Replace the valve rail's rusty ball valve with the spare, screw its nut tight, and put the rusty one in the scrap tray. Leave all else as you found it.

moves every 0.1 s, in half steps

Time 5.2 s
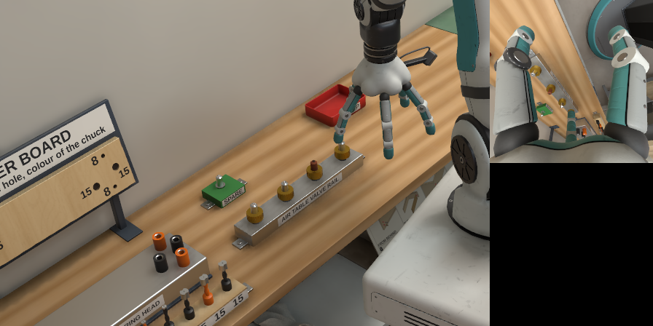C536 R538721572500600500441500419158t500410647i585472647m553573647r447573647l415472647e558584505

R501498499
R500498500500510500500t500504500i496501500m498497500r502497500l504501500
R497500500500524500500t500507500i493502500m496494500r504494500l507502500
R493502502500538500500t500510500i491503500m494492500r506492500l509503500
R489500503500550500500t500510500i490503500m494492500r506492500l510503500
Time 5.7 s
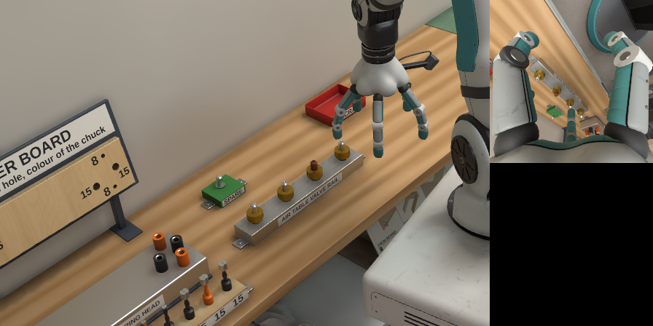C536 R537721572500600500425500434146t500419647i577475647m548566647r452566647l423475647e557585505

R486500503500564500500t500509500i490503500m494492500r506492500l510503500
R483502503500576500500t500506500i490504500m494491500r506491500l510504500
R479504505500586500500t500505500i490504500m494491500r506491500l510504500
R478504506500594500500t500505500i490504500m494491500r506491500l510504500
R475504506501596501500t500507500i490503500m493491500r507491500l510503500
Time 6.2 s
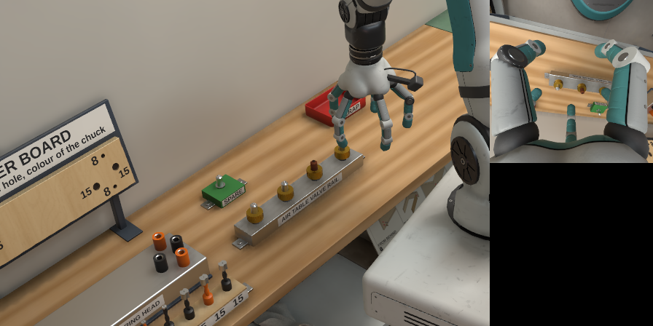C536 R531722574500600500400500507118t500429647i562480647m539553647r461553647l438480647e555586507

R471504508501596501500t500507500i489503500m493491500r507491500l511503500
R469506510500598500500t500508500i489503500m493491500r507491500l511503500
R466506510500598500500t500508500i489503500m493491500r507491500l511503500
R464506510500598500500t500509500i489504500m493491500r507491500l511504500
R464508510500598500500t500509500i489504500m493490500r507491500l511504500
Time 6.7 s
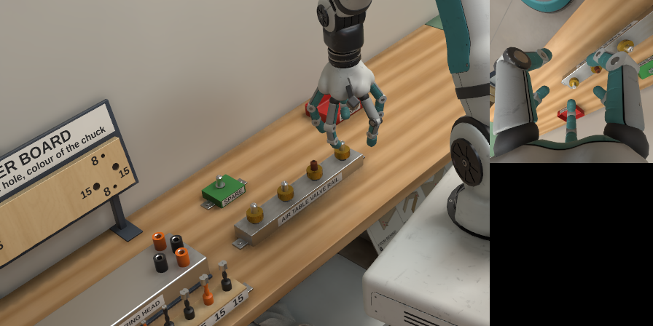C536 R521724577501600500446500584088t500442647i546485647m529540647r471540647l454485647e551589511

R464508510501598501500t500509500i490503500m496494500r504494500l510503500
R465510511501598501500t500510500i495502500m497495500r503495500l505502500
R466512510500596500500t500510500i496501500m498496500r503496500l504501500
R468514508500596500500t500511500
R468514508501598501500t500506498i490503497m493491497r506491497l510503497
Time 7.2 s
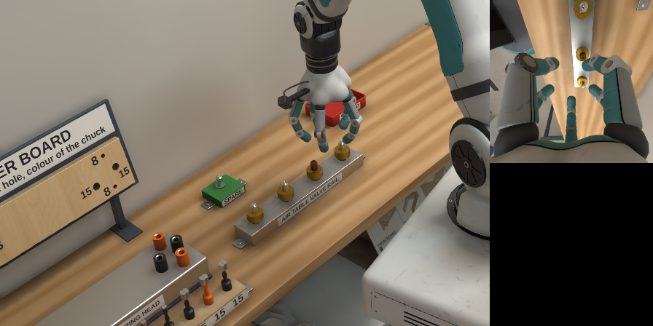C536 R511728580501600500534500594066t500457647i538488647m524532647r476533647l462487647e545593516

R472516507501598501500t500501500i499500500m499500500r500499500l501500500
R478516506501598501500t500501500i500500499m499500500r500500499l500500499
R482518505501600501500t500502501i504499501m502504501r498503501l496499501
R485518505501602501500
R489516503500602500500t500501500m501501500
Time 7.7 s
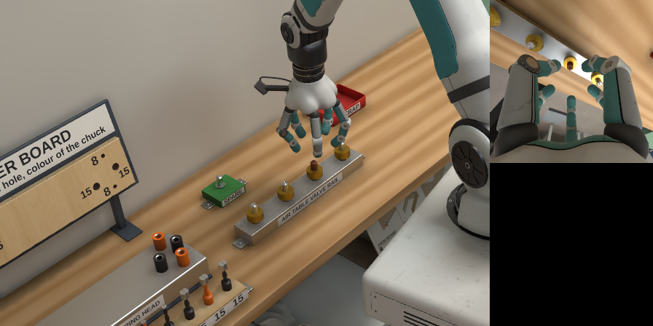C536 R505733582500600500596500527063t500460647i537488646m523532647r477532646l463488646e540597520

R494516500500602500500
R497514500501596501500
R497510500501588501500
R499506499500576500500
R501504499500564500500
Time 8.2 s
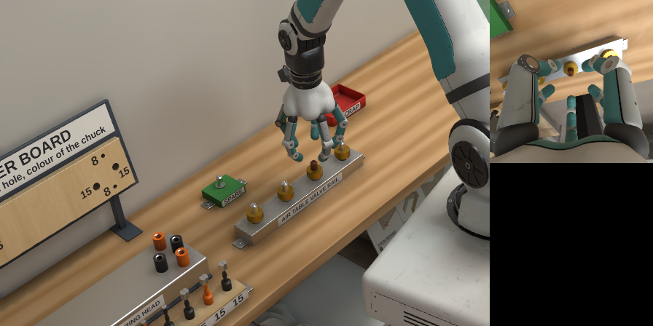C536 R504736582500600500585500448063t500460647i538488647m523532647r477532647l462488647e539599522

R501502499500550500500
R501502499500538500500
R501500499500522500500
hold
hold
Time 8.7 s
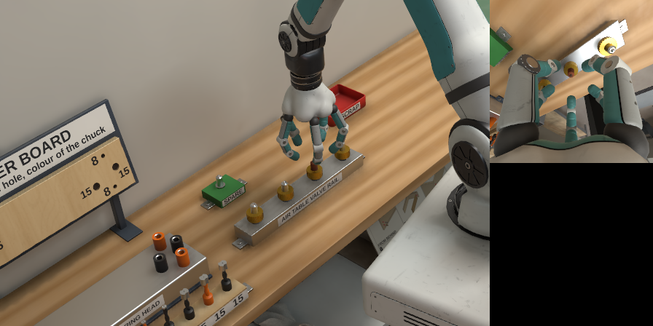C536 R504737582500600500570500429063t500460647i538488647m523532647r477532647l462488647e539599523

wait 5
R504496498
hold
R501498499
hold
R501500499t500502500i499500500m499499500r501499500l501500500
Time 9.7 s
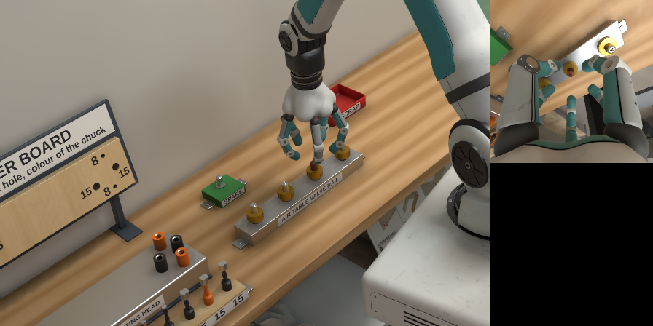C536 R505737582500600500570500429063t500460647i538488647m523532647r477532647l462488647e539599522

R501506499t500505500i495501500m497496500r503496500l505501500
R501516499t500505500
R500528497t500505500i495502500m497496500r503496500l505502500
R501536496t500505500i495502500m497496500r503496500l505502500
R501538496t500505500i495502500m497496500r503496500l505502500
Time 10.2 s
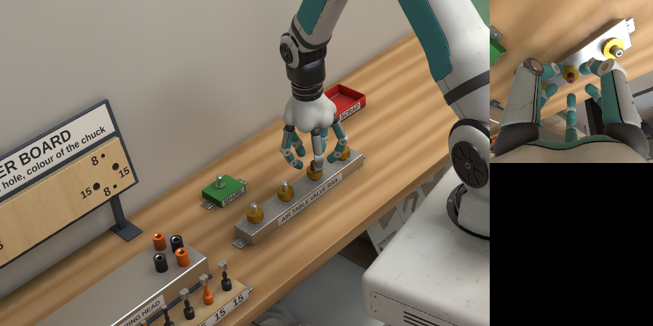C536 R504743582500600500570499429051t500467647i532490647m520527647r480527647l468489647e537602525

R501536499t500505500i495502500m497496500r503496500l505502500
R501530499t500505500i495502500m497496500r503496500l505502500
R501524499t500505500i495502500m497496500r503496500l505502500
R501516499t500505500i495501500m497496500r503496500l505502500
R501510499t500505500i495501500m497496500r503496500l505502500
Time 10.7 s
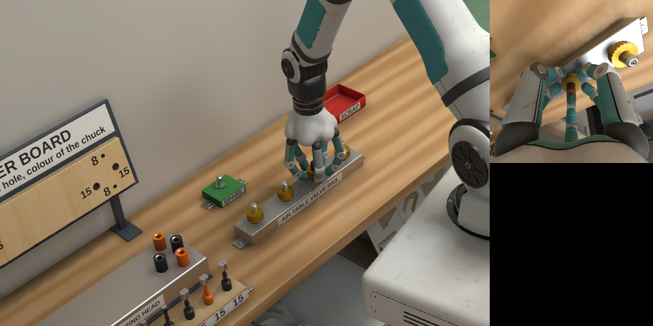C536 R504751581500600500570499429037t500474647i525492647m516522647r484521647l475492647e535606529

Rt500505500i495501500m497496500r503496500l505501500
Rt500503500i495502500m497496500r503496500l505501500
Rt500500499i495502500m497495500r503496500l505501500
Rt500502499i499501499m499499499r501499499l502500499
R503500497501494501500t500508496i491503495m495493495r505493495l509503495
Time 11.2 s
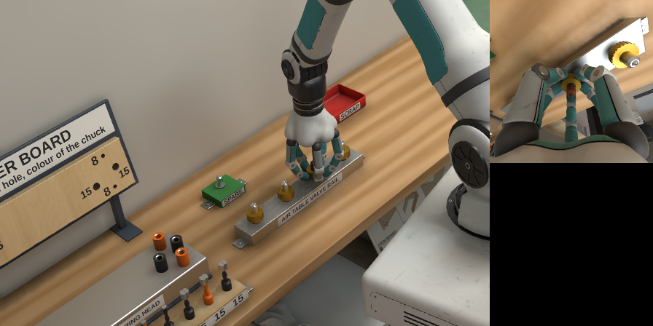C536 R504751581500600500571500430029t500477647i521493647m513518647r487518647l479493648e535607529

R501500499501484501500t500515494i483506490m490487491r510486491l517506490
R501498499500468500500t500518491i477507486m487481487r514481487l523508486
R503498497499450499500r514482487
R503498497500426500500
R503496497500406500500i477505487r514483488l521508487
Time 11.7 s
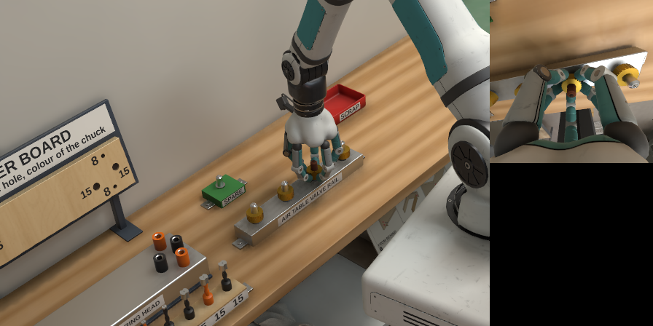C536 R504752581500600500596500471026t500479647i520494646m512517646r487516646l481493646e535607529

R503496497500396500500
R501498499500394500500
R501496499500394500500
R501496499500394500500
R501498499500394500500
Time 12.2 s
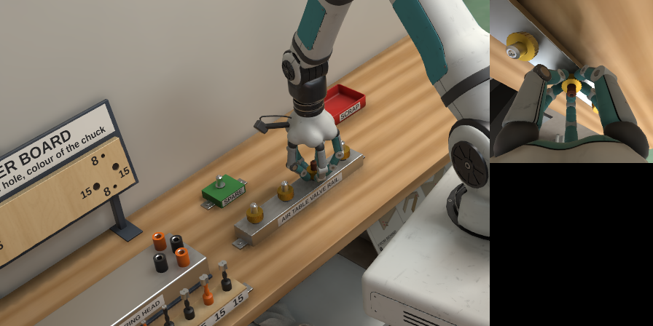C536 R504752581500600500576500565026t500479646i520494646m512517646r487516646l481494646e535607529

R501496499500394500500
R501496499500394500500i477504486r515484487
R501498499500394500500
R501496499500394500500
R501496499500394500500
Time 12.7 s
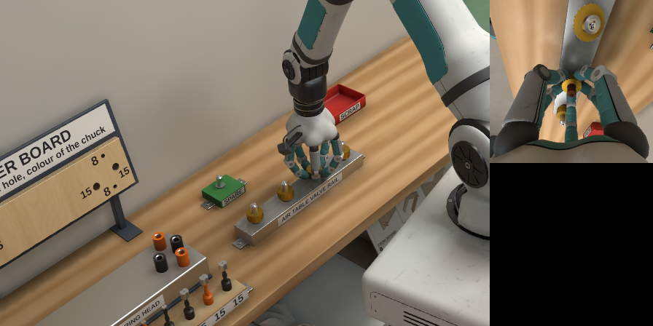C536 R504751582500600500487500599026t500479646i520494646m513517646r488517646l481494646e535607529

R501498499500394500500
R503496497500394500500
R503496497500394500500
R503498497500394500500
R503496497500394500500
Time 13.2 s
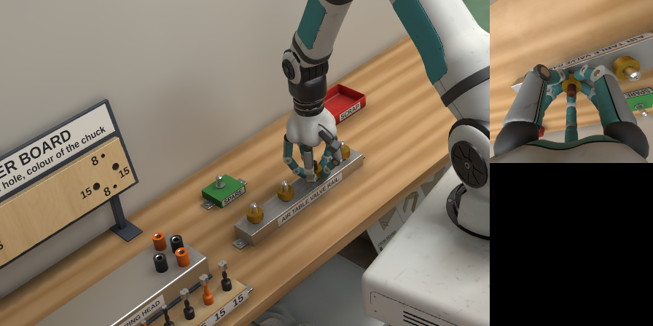C536 R504751582500600500409500542026t500479646i520494646m513517646r488517646l481494646e535607529

R503496497500394500500
R503498497500394500500
R503496497500394500500
R503496497500394500500
R503498497500394500500
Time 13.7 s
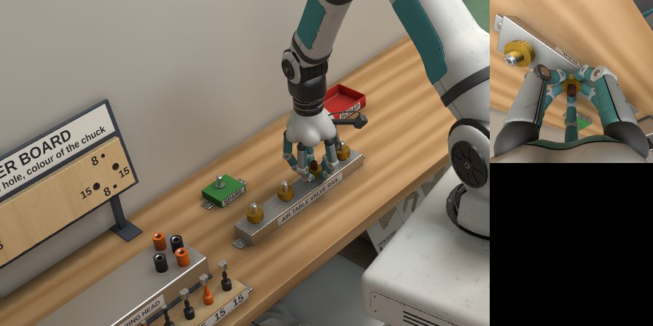C536 R504751582500600500416500446026t500479646i520494646m513517646r488517646l480494646e535607529

R503496497500394500500m486482487l521506487
R503496497500394500500
R503498497500394500500
R503496497500394500500
R503496497500394500500
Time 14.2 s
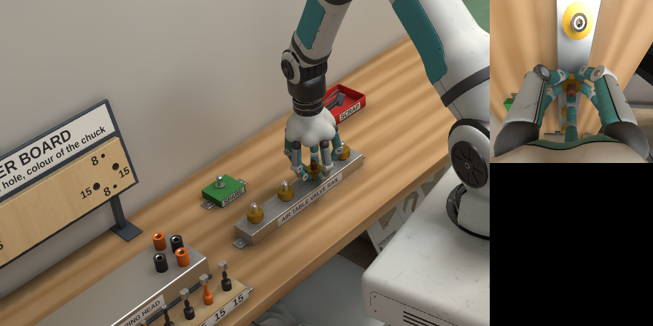C536 R504751582500600500500500400026t500479646i520494646m512517646r488517646l481494646e535607529

R503498497500420500500
R503498497500464500500
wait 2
Rt500511494i483502491m490487492r511488492l515505492
R504496498500502500500t500503499i495501498m497496498r503496498l505501498
R504496498500504500500t500499500i501500500m500501500r500501500l499500500
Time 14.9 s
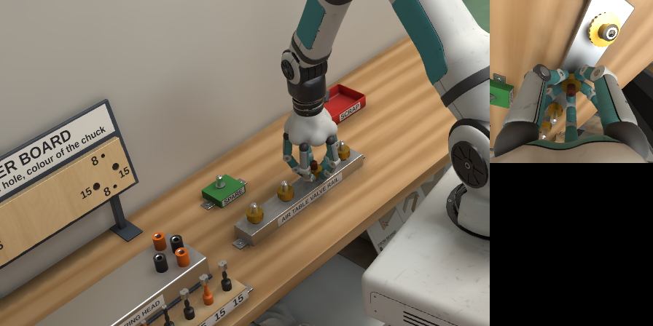C536 R504751581500600500526500403027t500478647i520493646m512517646r487517646l480493647e535606529

R501498499500508500500r500501500
R501498499500522500500t500500499m501501499l500500499
R501498499500540500500t500500499i501500499r500501499l500500499
R501498499500568500500t500497499i503499499m502503499r498502499l498499499
R501498499500592500500t500496499i504499499m502503500r497503499l497498499
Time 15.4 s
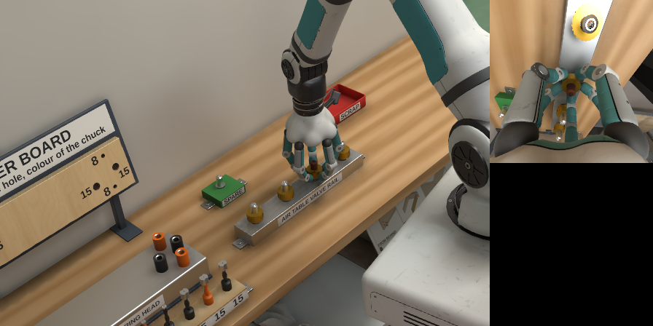C536 R504751581500600500494500400031t500476646i523493646m514519646r486519646l477493646e535606529

R503498500500602500500t500497500r498502500l497498500
R501498501500604500500i502500501
R500498500500604500500i501500501r500501501
R501498499500604500500
R501498499500606500500
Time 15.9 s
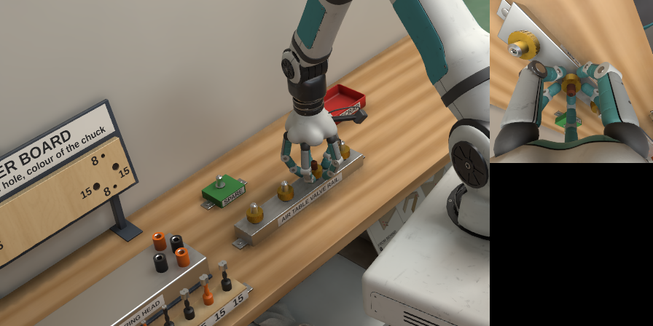C536 R504751582500600500414500449037t500473646i526492646m515521646r484521646l475491646e535606529

R501498499500606500500m500501501
R501498499500604500500
R501498499501604499500
R501498499501604499500
R501498499500604500500
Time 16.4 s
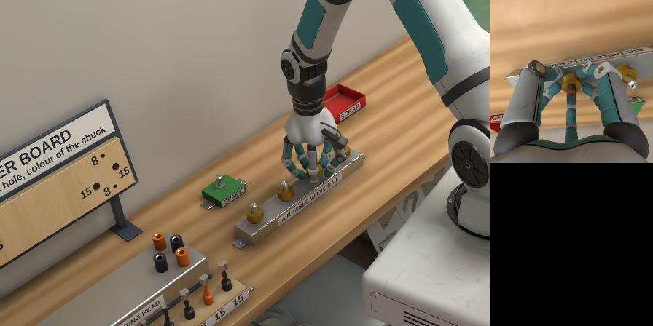C536 R504751581500600500407500536038t500473646i526492647m516522647r484522647l475491646e535606529

R501498499501606501500
R503498500501606501500
R501496499500604500500
R501498499499604501500
R500498500500604500500
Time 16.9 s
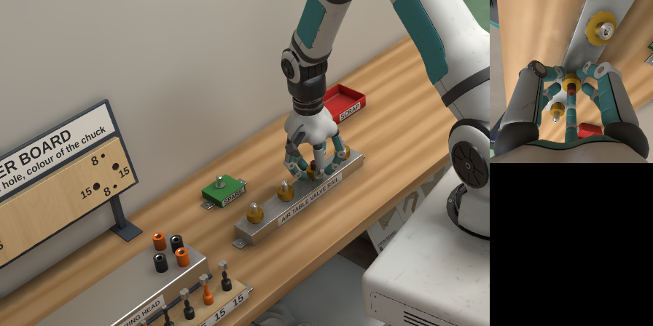C536 R504751581500600500479500598038t500473646i526492647m516522647r484522647l475491646e535606529

R501498499500604500500
R501498499500604500500
R503498500500606500500
R501498499500606500500
R501498499501604501500
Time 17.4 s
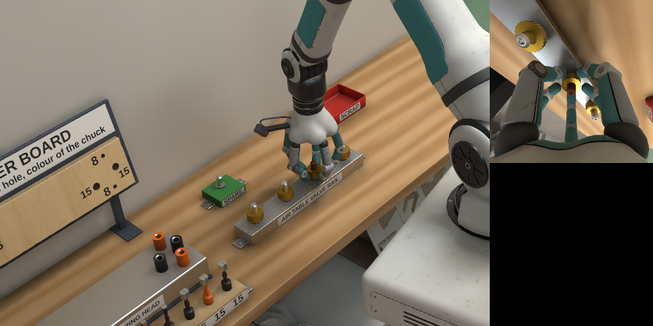C536 R504751582500600500570500571038t500473646i526492647m516522647r484522647l475491646e535606529

R501498499501600501500
R501498499500566500500
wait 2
R501498499500500500500
hold
Rt500501500i499500500m499498500r501499500l501501500
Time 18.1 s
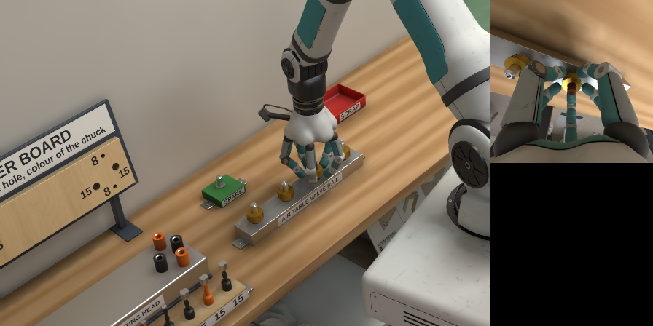C536 R504751581500600500598500520038t500473646i526492647m516522647r484522647l475491646e535606529

Rt500504500i495501500m497495500r503496500l504502500
R501498499500498500500t500504500
Rt500504500i495501500m497495500r503496500l504501500
R501498499500498500500t500504500i495502500m499499499r503496500l505501500
R501498499500496500500t500499500i499500500m500499499r500499500
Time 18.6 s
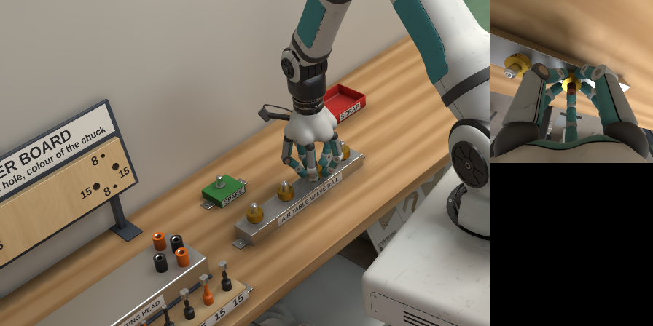C536 R504750581500600500598500521030t500477647i522493647m513519648r487518647l478493646e535606529

R501498499500490500500t500501500i498501499m499498499r501498499l501500500
R503500500500474500500t500506497i491503495m494491496r506493495l507502496
R503500500500454500500t500511495i484505492m490485492r510487492l514505492
R501498499501428501500t500515492i479506488m487482488r513483488l519507488
R501498499501408501500t500514493m488483489l518507489
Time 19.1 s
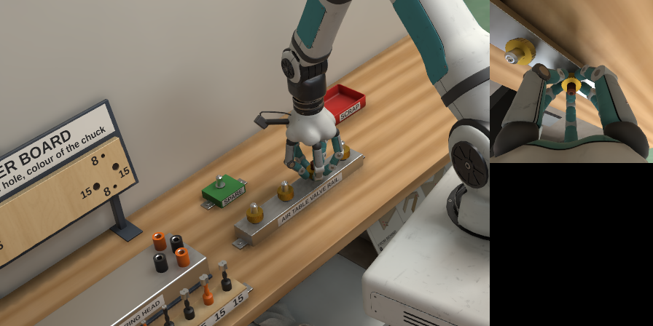C536 R504751582500600500589500546026t500478646i521494647m512517646r487516646l481493646e535606529

R501498499500400500500
R501498499499396499500
R501498499500396500500r514485489
R501496499500396500500
R501496499500396500500
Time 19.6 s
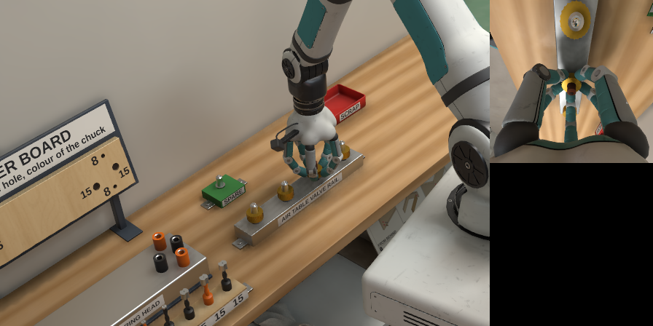C536 R504751582500600500503500600026t500479646i521495646m512517646r487516646l481493646e535606529

R501498499500398500500
R501498499500398500500i480504489l517508490
R501496499500396500500
R501496499499396499500
R501498499500396500500
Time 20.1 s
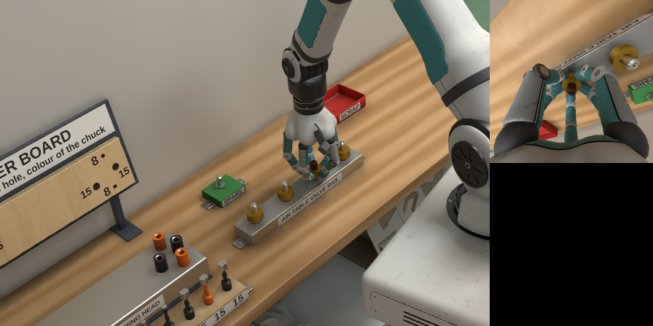C536 R504751582500600500419500559026t500479646i520494646m512517646r487516646l481493646e535606529

R501498499500396500500
R503496497500398500500
R503498497500398500500
R503498497500396500500
R503496497500396500500
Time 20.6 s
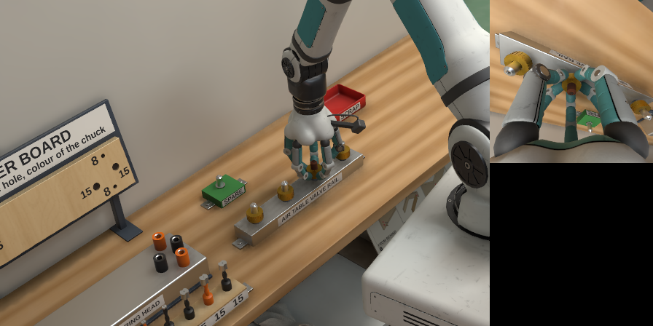C536 R504750582500600500406500466026t500479646i520494646m512517646r487516646l481493646e535606529

R503498497500398500500
R503498497500398500500i480503489m488483488r515486489
R501496499500396500500
R501498499500396500500
R503498500501396501500
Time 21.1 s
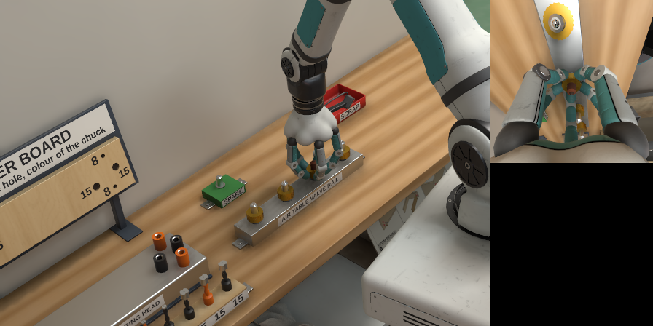C536 R504750582500600500476500403026t500479646i520494646m512517646r487516646l481493646e535606529

R503496500501400501500
R503498500500432500500
R503498500500472500500
hold
hold
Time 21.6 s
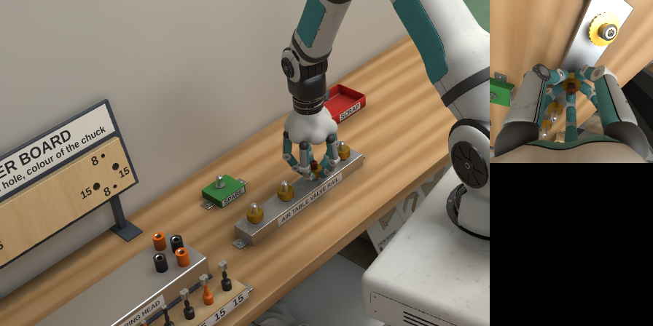C536 R504750581500600500526500403026t500479646i520494646m512517646r487516646l481493646e535606529

Rt500511494i483503491m489485490r512487491l514506492
R501498499500502500500t500505498i493501497m495494497r505495497l506502497
R501498499500504500500t500499500i501500500m500500501r500501500l500500501
R503498500500508500500m500501500l499500500
R503498500500520500500r500501500
R501498499500538500500t500500499i500500499m500501499l500500499
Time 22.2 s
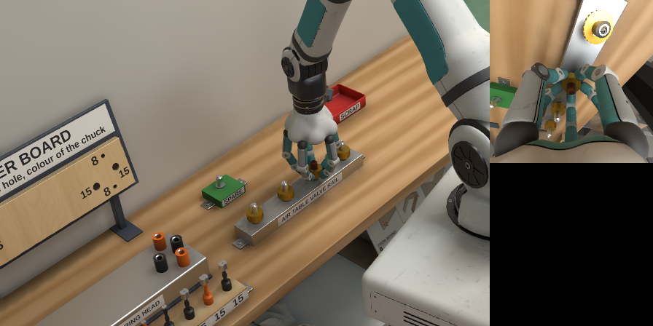C536 R504750582500600500515500401030t500477646i522493647m513518647r486518647l478493647e535606529

R501498499500568500500t500498499i502499499m501502499r499501499l499499499
R501498499501592499500t500496500i504499500m502503499r498502499l497498499
R501498499501602499500t500497500i504499500
R501498499500604500500t500499500i502500500m501501500
R501500499501606501500i501500500m501501500r499502500
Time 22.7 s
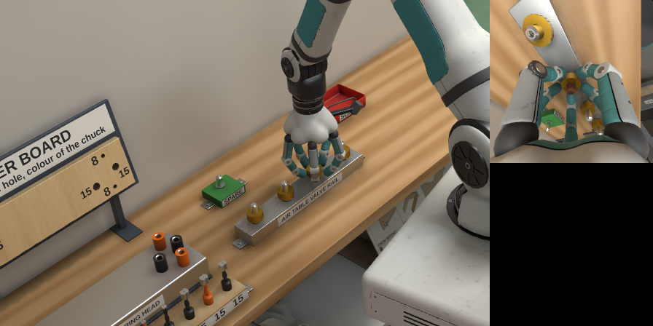C536 R504750581500600500433500426036t500474646i525492646m515521646r485520646l475492646e535606529

R501500499500606500500t500500501l499500501
R501498499500604500500
R501498501500604500500m501501501r500501501
R500498500500606500500i500499500
R501498499500606500500
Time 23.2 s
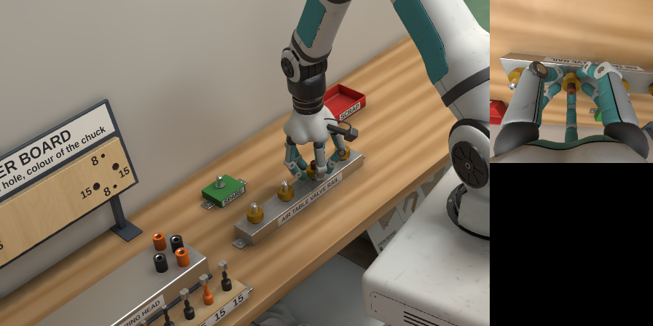C536 R504750582500600500401500517038t500474647i525492646m516522647r484522647l475491646e535606529

R501498499500604500500
R501498499500604500500
R501498499500604500500
R501498499500604500500
R501498499500606500500
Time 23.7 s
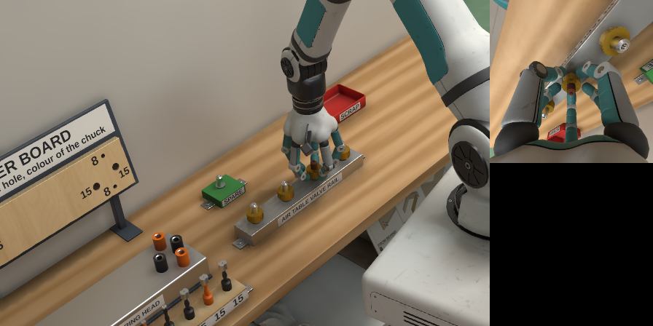C536 R504750581500600500451500587038t500474647i525491646m516522647r484522647l475491646e535606529

R501498499501606501500
R503498500501604501500t500499500
R503498500500604500500
R501500499500604500500
R501500499500604500500
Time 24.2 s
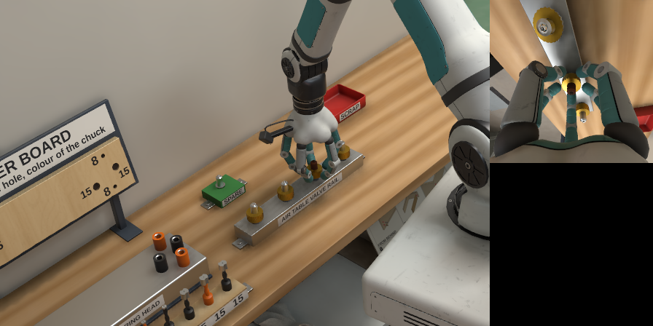C536 R504750582500600500546500589039t500473647i525491646m516522647r484522647l475491646e535606529

R501498499500606500500
R501498499500606500500
R501498499500600500500
R501498499500564500500
R501498499500524500500
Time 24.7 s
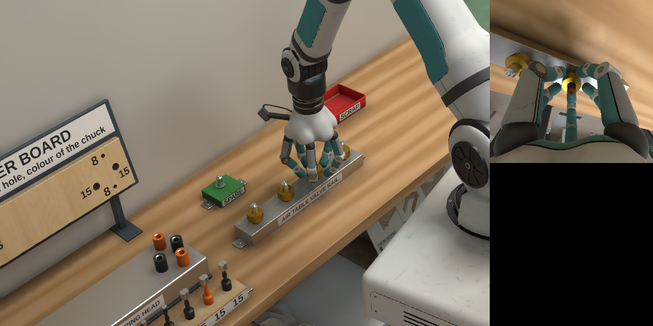C536 R504750581500600500598500522039t500473647i525491646m516522647r484522647l475491646e535606529

hold
hold
Rt500502500m499498500r501498500l501501500
R501498499501498501500t500506500i496501501m497495500r503495500l504502500
Rm496495500
R501498499500498500500t500506499i496502500m496495499r503495499l505501500
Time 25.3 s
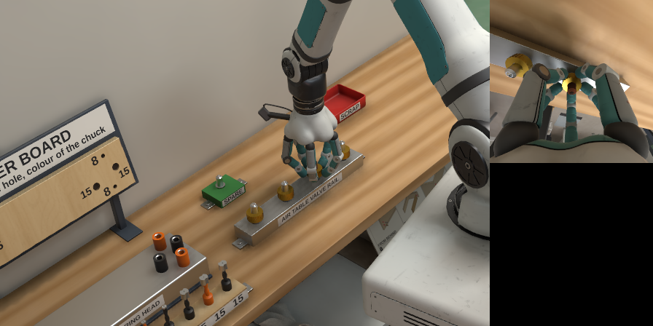C536 R504750581500600500598500520030t500477647i523492647m514519647r487518647l478493647e535606528

R503498500500494500500t500501500i494502500m496495500r504495500l505501500
R501500499500488500500i494502499m499499499r501499499l505501500
R501498499500472500500t500503498i496501498m497496498r503497498l503501498
R501500499500452500500t500510496i490503494m493490494r508491494l510504495
R501500499500426500500t500514493i482505490m489484490r512485490l516506490
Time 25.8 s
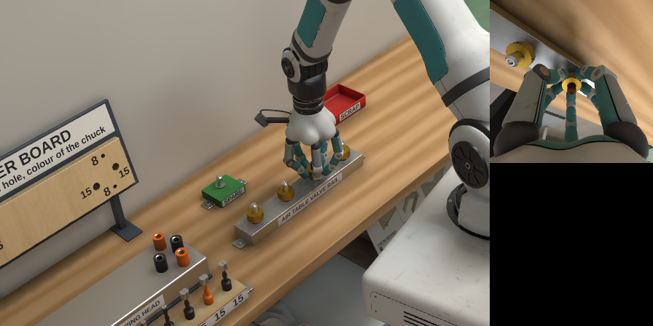C536 R504750581500600500591500541028t500478647i521493647m513518647r487517647l480493647e535606529

R501498499500406500500t500515492i480506488m488482488r513483488l518507489
R501498499500398500500r513484488
R500498500500398500500
R500498500500398500500t500513493i481504489r514485489
R501496499500396500500
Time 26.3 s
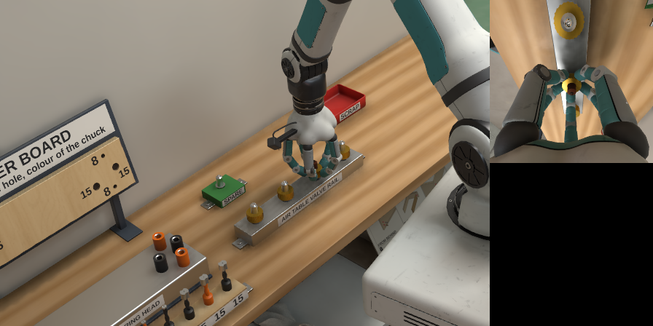C536 R504750581500600500521500598026t500480646i520494646m512517647r487516647l481493646e535606529

R501496499500396500500
R500498500500396500500
R501498499500396500500
R501496499500398500500
R501498499500398500500
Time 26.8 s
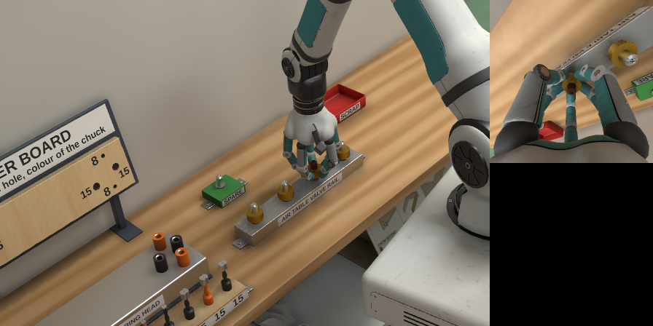C536 R504750582500600500431500572026t500479646i520494646m512517647r487516647l481493646e535606529

R501498499500396500500
R500496497500396500500
R500498497500398500500
R500498497500398500500i481504489r515485489l517508490
R501496499500396500500
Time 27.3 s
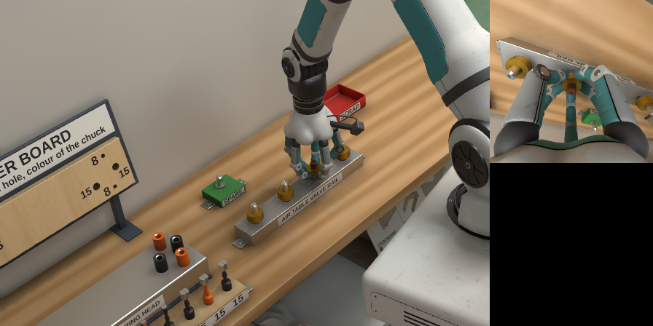C536 R504750582500600500404500473026t500479646i520494646m512517647r487516647l481494646e535606529

R501498499500396500500
R501498499500396500500
R503496497500396500500
R503498497500398500500
R503498497500398500500
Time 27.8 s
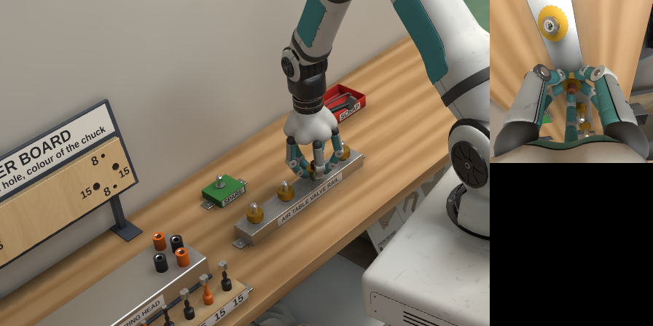C536 R504750582500600500468500405026t500479646i520493646m513517647r488516647l481494646e535606529

R503496497500396500500
R503498497500400500500
R503498497500436500500
R503498497500476500500
hold
